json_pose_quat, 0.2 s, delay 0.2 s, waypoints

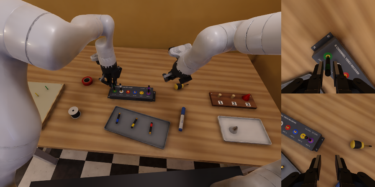R 500 -170 193, 44 17 -88, 35 -94 0, 27. L 571 109 99, 0 0 -100, 68 -74 0, 18. Camera 50 -4 670, 61 -4 -79, -7 -100 0
{"right": {"position": [0.500, -0.170, 0.193], "rotation": [0.044, -0.955, -0.173, -0.237], "gripper": 0.027}, "left": {"position": [0.571, 0.109, 0.099], "rotation": [0.000, 0.932, 0.363, 0.002], "gripper": 0.018}}

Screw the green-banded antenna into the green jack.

{"right": {"rotation": [0.045, -0.956, -0.171, -0.235]}, "left": {"position": [0.571, 0.109, 0.100], "rotation": [0.001, 0.820, 0.572, 0.002]}}
